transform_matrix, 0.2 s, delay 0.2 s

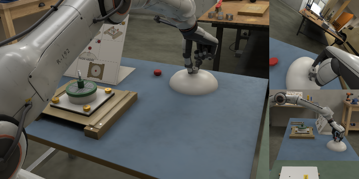R 915 -79 73, 0 0 -100, 94 -35 0, 10, tips 22 43 176, 22 88 178, 9 61 100, -14 57 89, -30 56 80. Base. Camera -95 -347 526, 78 42 -47, 46 -89 -4
matrix: 0.350 0.937 0.001 0.915 0.937 -0.350 0.003 -0.079 0.004 0.000 -1.000 0.073; gripper: 0.010; thumb: 0.022 0.043 0.176; index: 0.022 0.088 0.178; middle: 0.009 0.061 0.100; ring: -0.014 0.057 0.089; little: -0.030 0.056 0.080
base: 0.000 0.000 0.000

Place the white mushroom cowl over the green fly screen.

matrix: 0.349 0.937 0.001 0.913 0.937 -0.349 0.004 -0.077 0.004 0.000 -1.000 0.082; gripper: 0.000; thumb: 0.023 0.063 0.171; index: 0.025 0.069 0.172; middle: 0.009 0.061 0.094; ring: -0.014 0.058 0.083; little: -0.030 0.057 0.076
